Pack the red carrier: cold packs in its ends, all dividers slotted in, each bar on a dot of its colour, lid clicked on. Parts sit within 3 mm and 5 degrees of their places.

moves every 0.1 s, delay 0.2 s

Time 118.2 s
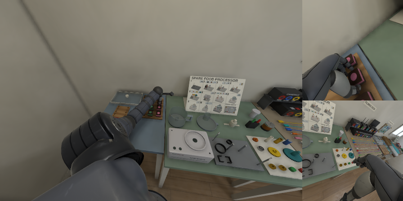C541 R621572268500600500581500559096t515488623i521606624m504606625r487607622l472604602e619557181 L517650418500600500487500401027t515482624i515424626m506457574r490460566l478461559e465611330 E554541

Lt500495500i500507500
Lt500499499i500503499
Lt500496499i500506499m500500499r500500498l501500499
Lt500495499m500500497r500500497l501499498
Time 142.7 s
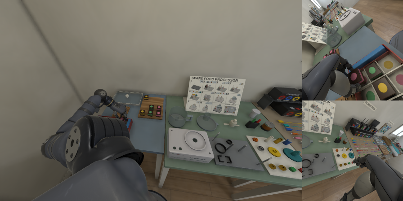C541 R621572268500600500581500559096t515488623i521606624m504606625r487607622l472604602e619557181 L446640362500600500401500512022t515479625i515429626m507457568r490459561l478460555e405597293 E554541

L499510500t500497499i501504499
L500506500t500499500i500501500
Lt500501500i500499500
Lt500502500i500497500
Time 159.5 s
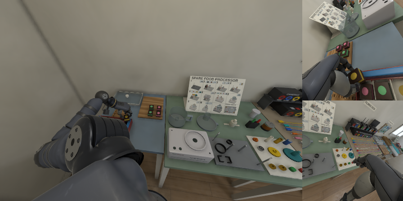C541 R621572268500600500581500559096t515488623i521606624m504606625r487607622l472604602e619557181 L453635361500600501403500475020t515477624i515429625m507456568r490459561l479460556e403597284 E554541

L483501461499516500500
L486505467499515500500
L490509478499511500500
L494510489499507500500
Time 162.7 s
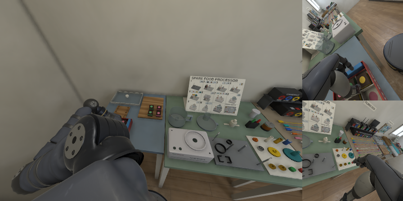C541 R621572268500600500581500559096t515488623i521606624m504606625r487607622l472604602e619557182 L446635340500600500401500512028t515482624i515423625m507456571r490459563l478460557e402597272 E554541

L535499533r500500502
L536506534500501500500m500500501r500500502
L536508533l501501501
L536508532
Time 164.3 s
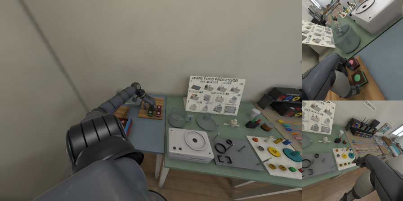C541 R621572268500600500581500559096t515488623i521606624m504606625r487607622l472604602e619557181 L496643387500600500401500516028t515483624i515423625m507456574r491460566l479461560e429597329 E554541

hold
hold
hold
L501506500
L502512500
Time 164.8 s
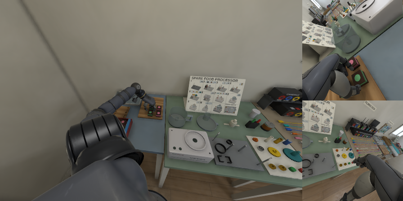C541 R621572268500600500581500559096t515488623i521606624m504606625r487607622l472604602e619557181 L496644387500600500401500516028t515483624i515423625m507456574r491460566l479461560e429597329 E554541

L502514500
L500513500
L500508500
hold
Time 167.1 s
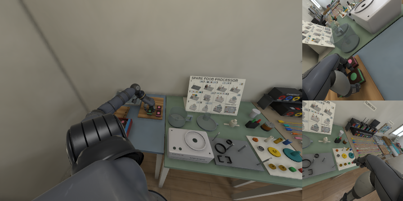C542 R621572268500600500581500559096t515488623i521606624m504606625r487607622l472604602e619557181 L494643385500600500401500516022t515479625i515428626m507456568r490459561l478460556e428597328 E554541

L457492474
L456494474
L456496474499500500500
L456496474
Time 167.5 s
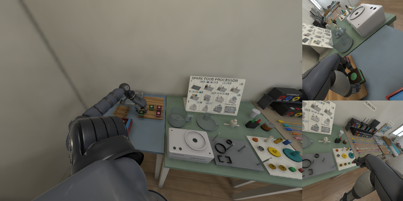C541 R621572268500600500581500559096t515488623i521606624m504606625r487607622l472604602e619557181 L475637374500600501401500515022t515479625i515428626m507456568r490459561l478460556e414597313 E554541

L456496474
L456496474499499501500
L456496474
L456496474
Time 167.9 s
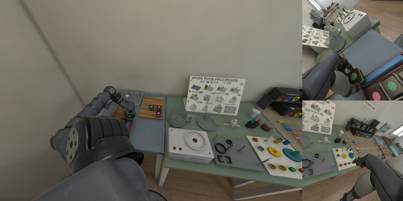C541 R621572268500600500581500559096t515488623i521606624m504606625r487607622l472604602e619557181 L456635362500600500401500514022t515479625i515428626m507456568r490459561l478460556e406597296 E554541

L456497475
L456497475500500500500
L457497474500499500500
L458498475
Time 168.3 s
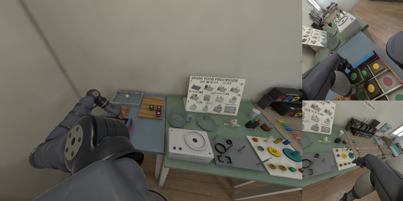C541 R621572268500600500581500559096t515488623i521606624m504606625r487607622l472604602e619557181 L436634351500600500401500513022t515479625i515428626m507456568r490459561l478460556e401595281 E554541

L462503478
L469509482
L482512489
L492511495
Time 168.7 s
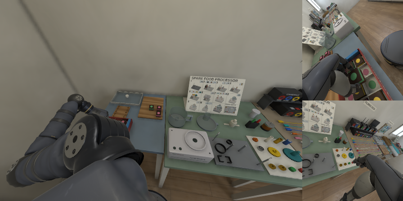C541 R621572268500600500581500559096t515488623i521606624m504606625r487607622l472604602e619557182 L421634342500600501401500512022t515479625i515428626m507456568r490459561l478460556e400593272 E554541

L497507498
hold
hold
hold
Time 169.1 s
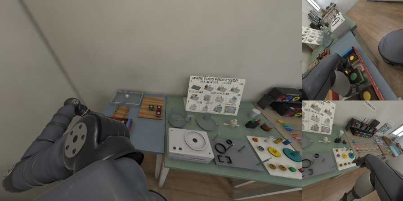C541 R621572268500600500581500559096t515488623i521606624m504606625r487607622l472604602e619557181 L417638339500600500401500513022t515479625i515428626m507456568r490459561l478460556e400593269 E554541

hold
L500506501
L498511502
L496511501
L495509501
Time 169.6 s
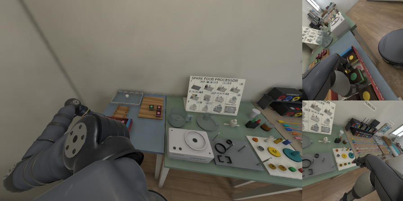C541 R621572268500600500581500559096t515488623i521606624m504606625r487607622l472604602e619557181 L417640340500600500401500513022t515479625i515428626m507456568r490459561l478460556e400593269 E554541

L495506500
L496502500
Lt499496499r500500499
hold
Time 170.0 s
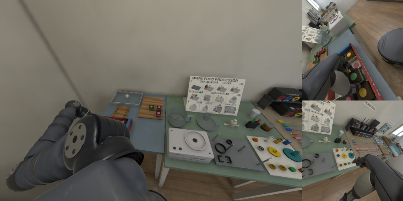C541 R621572268500600500581500559096t515488623i521606624m504606625r487607622l472604602e619557181 L415644340500600500401500513022t515479625i515428626m507456568r490459561l478460556e401594270 E554541

L506500499
L511500499
L508501499
L502503500
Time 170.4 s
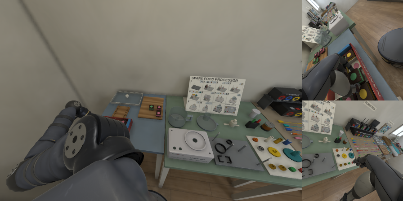C541 R621572268500600500581500559096t515488623i521606624m504606625r487607622l472604602e619557181 L417644340500600500401500513022t514479624i515428626m507456568r490459561l478460555e401595270 E554541

L500504500
L499504500
L499503500
L500502500t501497500i500503500
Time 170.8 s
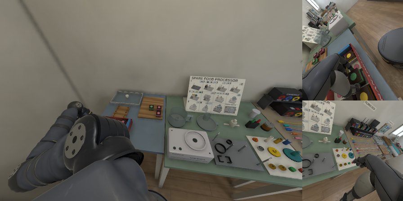C541 R621572268500600500581500559096t515488623i521606624m504606625r487607622l472604602e619557181 L418645340500600500401500513022t514479624i515428626m507456568r490459561l478460555e401595270 E554541

Lt500499500i500501500
Lt500501500i500499500
Lt500502500i500498500
hold
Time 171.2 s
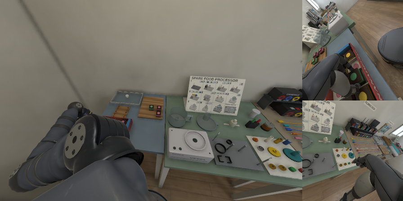C541 R621572268500600500581500559096t515488623i521606624m504606625r487607622l472604602e619557181 L418646340500600500401500513023t514479624i515427626m507456568r490459561l478460555e401596270 E554541

hold
hold
Lm500500502r500500502l500500501
Lm500500504r500501503l500501502
Lm500500504l501501503
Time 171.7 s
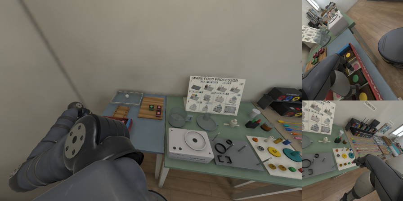C541 R621572268500600500581500559096t515488623i521606624m504606625r487607622l472604602e619557181 L418646340500600500401500513025t514481624i515426626m507456569r490459561l478460556e401596270 E554541

Lm500500503r500500502
Lm499500502r500500502l500500502
L500497500r500500502
L502492501t501502500i500498500l500500501e496495500
L509488504m500500501r500500501
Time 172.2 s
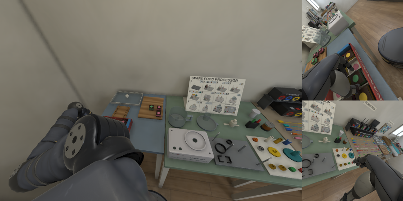C541 R621572268500600500581500559096t515488623i521606624m504606625r487607622l472604602e619557181 L418646340500600500401500513025t514481624i515425626m506456573r490460565l478461559e401595270 E554541

L519486508500499500500
L531490514t500501500
L540495519
L545498521
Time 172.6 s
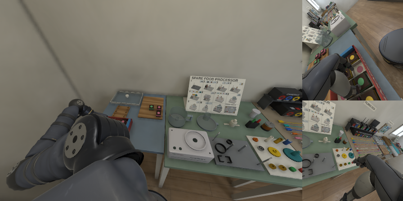C541 R621572268500600500581500559096t515488623i521606624m504606625r487607622l472604602e619557182 L422641342500600500401500512028t515482624i515424626m506456574r490460566l478461559e401594271 E554541

L546500521
L546500521
L546500521
L546501521
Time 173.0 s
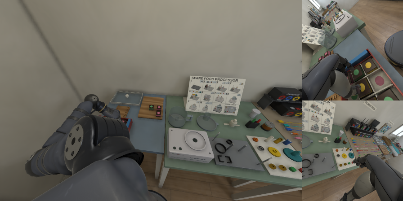C541 R621572268500600500581500559096t515488623i521606624m504606625r487607622l472604602e619557181 L443640352500600500401500512028t515483624i515424626m506456574r490460566l478461559e404599284 E554541

L546501521500499499500
L546500521
L546500521
L546500521
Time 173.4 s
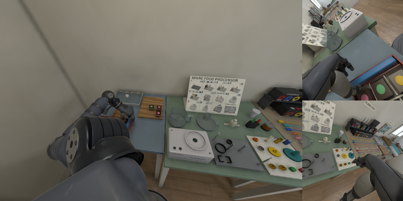C541 R621572268500600500581500559096t515488623i521606624m504606625r487607622l472604602e619557182 L461640360500600500401500511028t515483624i515424626m506456574r490460566l478461559e408601295 E554541

L545500521
L545500521
L546501521
L546501521501499500500
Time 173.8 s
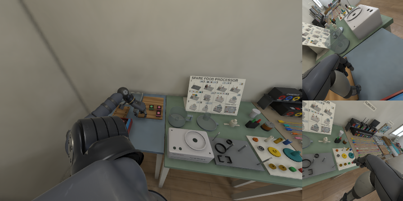C541 R621572268500600500581500559096t515488623i521606624m504606625r487607622l472604602e619557182 L482640370500600499401500511028t515483624i515424626m506456574r490460566l478461559e417602311 E554541

L545501520
L540502518
L534503515
L523505510
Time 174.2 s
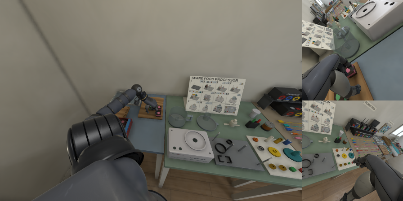C541 R621572268500600500581500559096t515488623i521606624m504606625r487607622l472604602e619557181 L504641380499600500401499510028t515483624i515424626m506456574r490460566l478461559e432601328 E554541

L513506505
L506504502
hold
L500500500
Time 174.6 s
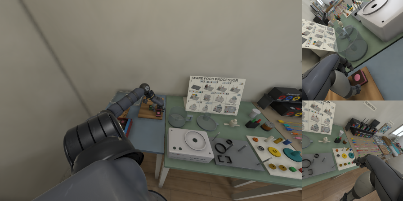C541 R621572268500600500581500559096t515488623i521606624m504606625r487607622l472604602e619557181 L513643384499600500401499510028t515483624i515424626m506456574r490460566l478461559e439602331 E554541

hold
L500501500
L500506500
L500512500
L500514500
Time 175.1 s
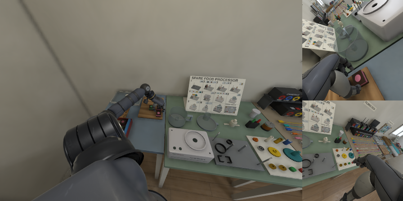C541 R621572268500600500581500559096t515488623i521606624m504606625r487607622l472604602e619557181 L513644385500600500401500510028t515483624i515424626m506456574r490460566l478461559e439602331 E554541

L500513500
L500508500
hold
hold
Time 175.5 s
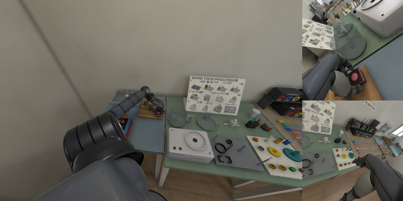C541 R621572268500600500581500559096t515488623i521606624m504606625r487607622l472604602e619557181 L513649385500600500401500510028t515483624i515424626m506456574r490460566l478461559e440603330 E554541

Lt500496500i500506500
Lt500495500
Lt500495500i500507500
Lt500499500i500503499
Lt500496499i500506498m500500498r500500499l501500499
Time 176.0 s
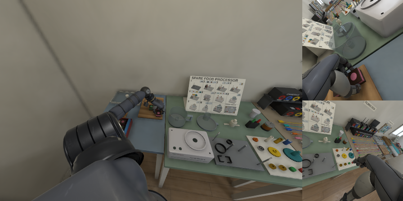C541 R621572268500600500581500559096t515488623i521606624m504606625r487607622l472604602e619557182 L513650385500600500401500510024t515480624i515427626m506456574r490460566l478461559e440604330 E554541

Lm500500497r500500497l501500498
Lt500494499i500505499m500500497l501500497
Lm500500497r500500497
Lm500500497r500499498l500499498
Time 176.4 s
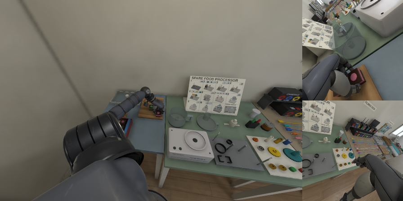C541 R621572268500600500581500559096t515488623i521606624m504606625r487607622l472604602e619557181 L513650385500600500401500510023t515480624i515429625m506456573r490460565l479461559e440604330 E554541

Lt500495500r500499498
hold
L500499499
L500494499
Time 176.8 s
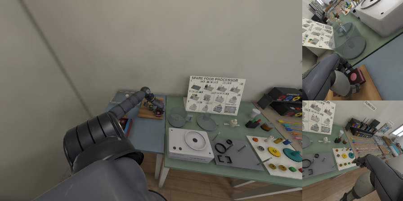C541 R621572268500600500581500559096t515488623i521606624m504606625r487607622l472604602e619557181 L513650385500600500401500510022t515479624i515429625m506456569r490459561l479460556e440604330 E554541

L498488500
L489482498
L478480495
L464483493
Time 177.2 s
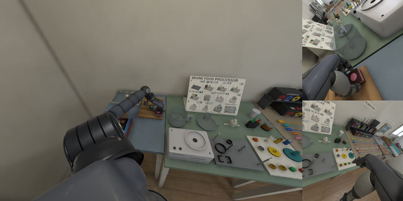C541 R621572268500600500581500559096t515488623i521606624m504606625r487607622l472604602e619557181 L513647385500600500401500510022t515479625i515429625m506456569r490459561l479460556e439603330 E554541

L455489490
L451493489499501500500
L450495490
L450496490
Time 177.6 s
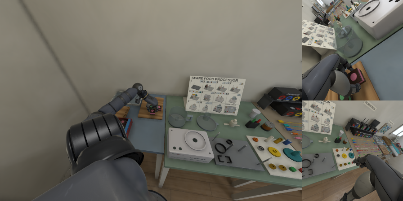C541 R621572268500600500581500559096t515488623i521606624m504606625r487607622l472604602e619557181 L499640382500600501401500510022t515479625i515429625m506456569r490459561l479460556e427599325 E554541

L450496490
L449496490
L449497490
L450497490
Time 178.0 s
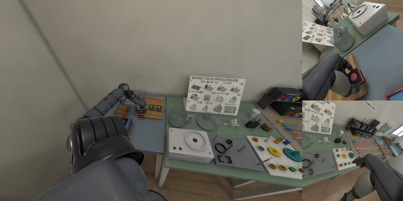C541 R621572268500600500581500559096t515488623i521606624m504606625r487607622l472604602e619557181 L477638377500600500401500511022t515479625i515429625m506456569r490459561l479460556e416598315 E554541

L450496490
L450496489
L450497489500501500500
L449497490
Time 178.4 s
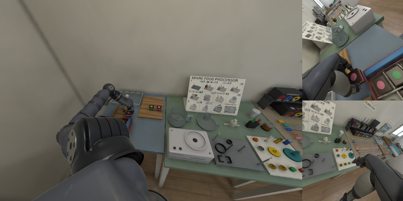C541 R621572268500600500581500559096t515488623i521606624m504606625r487607622l472604602e619557181 L451635372500600500401500511022t515479625i515429625m506456569r490459561l479460556e408596302 E554541

L451498490
L457501491
L464505493
L477508495
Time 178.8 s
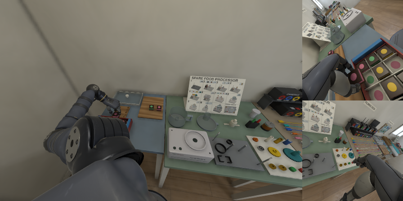C541 R621572268500600500581500559096t515488623i521606624m504606625r487607622l472604602e619557181 L430634367501600500401501512022t515479625i515429625m506456569r490459561l479460556e404594296 E554541

L488510497
hold
L499502500
L501500500500501501500
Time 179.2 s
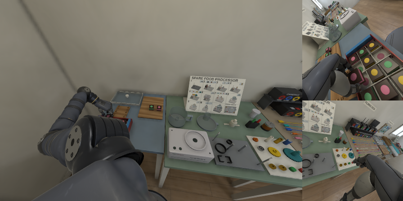C541 R621572268500600500581500559096t515488623i521606624m504606625r487607622l472604602e619557181 L420638365501600500401501512022t515479625i515429625m506456569r490459561l479460556e403593295 E554541

hold
L500500500
L499505501
L498509501500501500500
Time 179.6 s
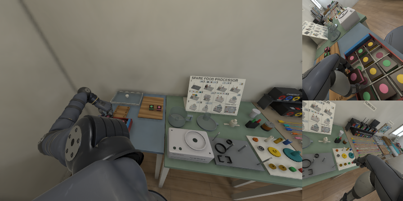C541 R621572268500600500581500559096t515488623i521606624m504606625r487607622l472604602e619557181 L421638365500600500401500513022t515479625i515429625m506456569r490459561l479460556e403593295 E554541

L497510501
L495509500
L495505500
L496502500
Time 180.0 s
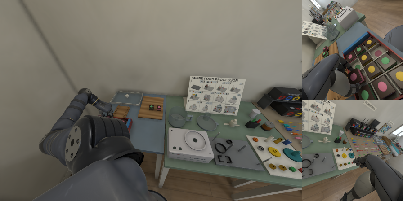C541 R621572268500600500581500559096t515488623i521606624m504606625r487607622l472604602e619557181 L420641366500600500401500514022t515479625i515429625m506456569r490459561l479460556e403594296 E554541

hold
L500500500
L506500499
L511500499
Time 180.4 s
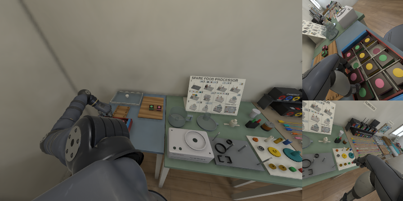C541 R621572268500600500581500559096t515488623i521606624m504606625r487607622l472604602e619557182 L418643366500600500401500514022t515479625i515429625m506456569r490459561l479460556e404594296 E554541

L508501499
L502503499
L499505500
L499505500
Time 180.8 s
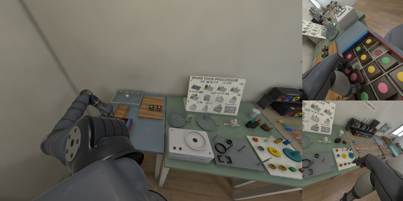C541 R621572268500600500581500559096t515488623i521606624m504606625r487607622l472604602e619557182 L421643365500600500401500513022t515479625i515429625m506456569r490459561l479460556e404595295 E554541

L500503500
Lt500497499i501504500
Lt500499500i500501500
L500500500t500501500i500499500
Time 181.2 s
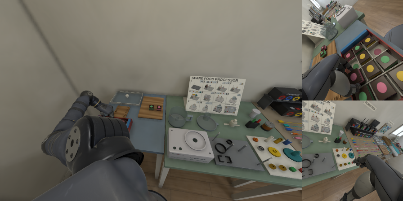C541 R621572268500600500581500559096t515488623i521606624m504606625r487607622l472604602e619557181 L421645365500600500401500513022t515479625i515429625m506456569r490459561l479460556e404595295 E554541

Lt500502500i500498500
Lt500502500i500498500
hold
hold
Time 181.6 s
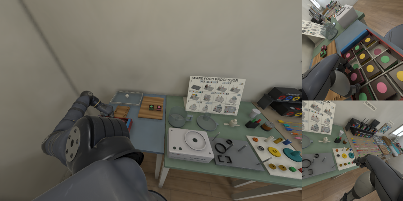C541 R621572268500600500581500559096t515488623i521606624m504606625r487607622l472604602e619557182 L421645365500600500401500513024t515481625i515427625m506456569r490459561l479460556e404595296 E554541

hold
L500497500m500500501r500500501l500500501
L502493500t500502500i500498500m500500503r500500502l500500502
L509488504m500500504
L518485509500499500500t500501500i500498500m500500504r500500502l500500502
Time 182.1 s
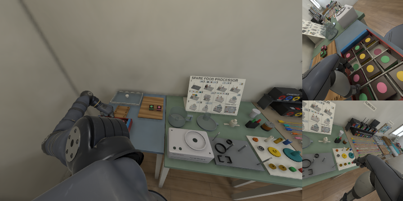C541 R621572268500600500581500559096t515488623i521606624m504606625r487607622l472604602e619557181 L421645366500600500401500513026t515482625i515426625m506456569r490459562l479460556e404595295 E554541

L531488515r500500502
L542494519500499500500r500500502e508501518
L546498522500498500500l500501501
L547501522r500501501
